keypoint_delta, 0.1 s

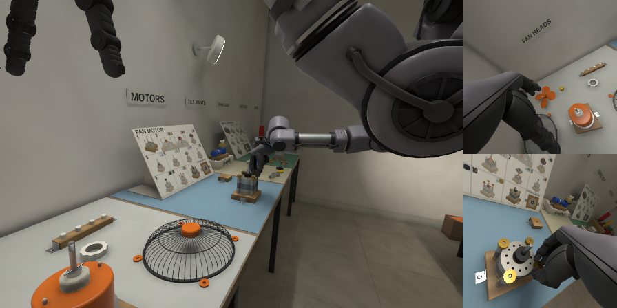R 118 255 886, -1 100 0, -38 0 92, 12, tips 15 33 123, 22 59 125, 5 61 124, -11 40 59, -27 38 54. L -163 -34 214, 0 100 0, 99 0 -16, 96, tips 15 12 123, 26 -105 124, 5 -106 125, -16 -106 122, -40 -102 103. Base. Camera 360, 1 20 98, 100 -5 0

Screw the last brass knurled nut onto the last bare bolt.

R499499501488500512517500492t501511497i499496498m500494498r500501498l500501498 L500500500500500501500500501 B500500500
